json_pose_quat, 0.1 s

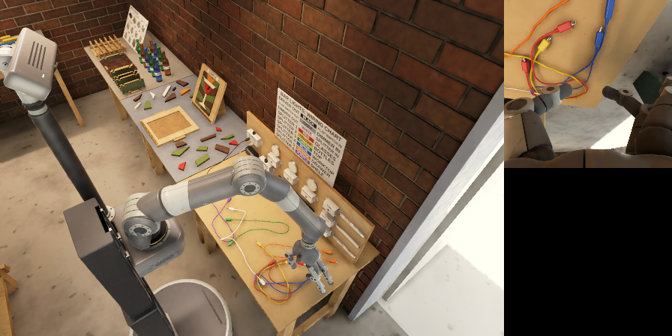R 537 -331 945, -18 -15 -97, 28 -96 10, 51, tips 0 -39 164, 30 124 157, 0 35 164, -30 124 157. Base. Camera 19 -713 2280, 38 56 -74, 83 -56 0
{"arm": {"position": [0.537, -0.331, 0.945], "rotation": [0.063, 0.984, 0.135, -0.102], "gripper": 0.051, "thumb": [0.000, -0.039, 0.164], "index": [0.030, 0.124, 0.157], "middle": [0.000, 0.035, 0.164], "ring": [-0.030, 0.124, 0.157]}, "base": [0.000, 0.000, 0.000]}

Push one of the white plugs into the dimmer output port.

{"arm": {"position": [0.514, -0.313, 0.944], "rotation": [0.079, 0.957, 0.250, -0.121], "gripper": 0.033, "thumb": [0.000, -0.030, 0.158], "middle": [0.000, 0.025, 0.160], "ring": [-0.030, 0.125, 0.157]}}
